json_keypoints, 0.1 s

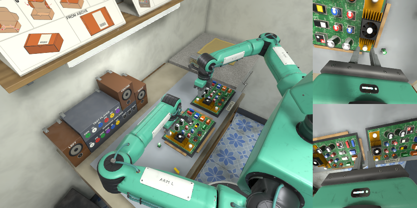R 486 -248 152, 0 0 -100, 0 -100 0, 15. L 509 14 77, 0 0 -100, 0 100 0, 31. Base. Camera 199 467 867, 45 -52 -73, -78 -62 -4
{"right": {"points": [486.0, -248.1, 272.1, 486.0, -229.9, 152.2, 485.9, -265.2, 152.0]}, "left": {"points": [508.5, 14.5, 197.0, 508.6, 39.8, 76.9, 508.5, -11.6, 77.1]}, "base": [0.0, 0.0, 0.000]}

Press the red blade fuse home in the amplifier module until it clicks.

{"right": {"points": [495.2, -205.6, 236.3, 495.2, -187.6, 116.4, 495.1, -222.8, 116.2]}, "left": {"points": [506.2, 35.5, 241.9, 505.7, 61.0, 121.9, 505.6, 9.7, 121.9]}}
